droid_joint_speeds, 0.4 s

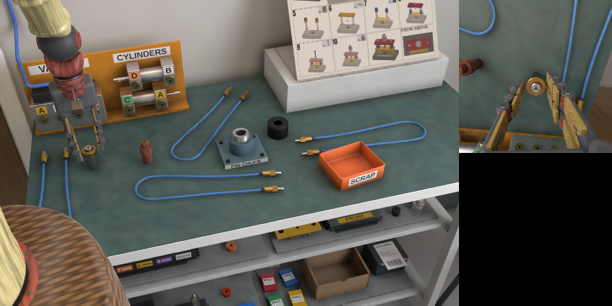R joints 24 33 40 82 1 25 -22, 551 -231 917, 1 0 -100, 5 100 0, 42. Torso joints 405. Camera -434 -155 1651, 70 -32 -64, -44 -90 -3

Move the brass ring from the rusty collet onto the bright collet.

[0.00, -0.06, -0.02, 0.03, 0.00, 0.05, 0.00, 0.80, 0.000]
